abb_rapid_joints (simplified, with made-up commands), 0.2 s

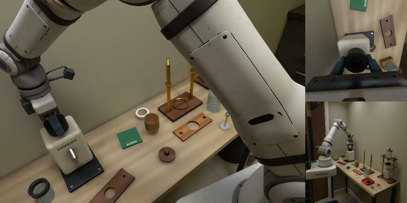R joints -45 34 90 0 56 -59, 474 415 197, 1 1 -100, -97 -25 -1, 58. Torso joints 495. Camera -11 274 608, 72 -24 -65, -37 -92 -7
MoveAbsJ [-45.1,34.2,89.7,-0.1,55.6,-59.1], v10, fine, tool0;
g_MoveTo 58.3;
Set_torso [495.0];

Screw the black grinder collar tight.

MoveAbsJ [-45.0,34.2,89.7,0.2,55.5,-32.2], v10, fine, tool0;
g_MoveTo 48.7;
